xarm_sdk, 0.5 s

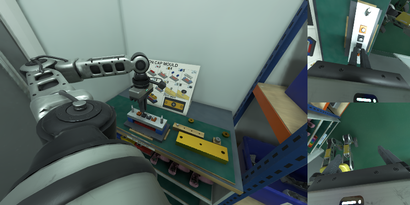R 200 -299 1053, 0 0 -100, 0 -100 0, 110. L 245 420 948, 0 0 -100, -87 -50 0, 10. Base. Head 58 35. Camera 87 75 1251, 43 69 -58, 85 -53 0
right.set_servo_cartesian([199.7, -299.3, 1053.0, -180.0, 0.0, 0.0])
right.set_gripper_position(850)
left.set_servo_cartesian([244.5, 420.3, 948.5, -179.9, 0.0, -60.1])
left.set_gripper_position(79)
base.move(0.0, 0.0, 0.0)
head.move(58.1, 35.3)

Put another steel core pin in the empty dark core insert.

left.set_servo_cartesian([244.7, 420.0, 934.2, -179.9, 0.0, -60.1])
left.set_gripper_position(2)
head.move(57.9, 35.3)
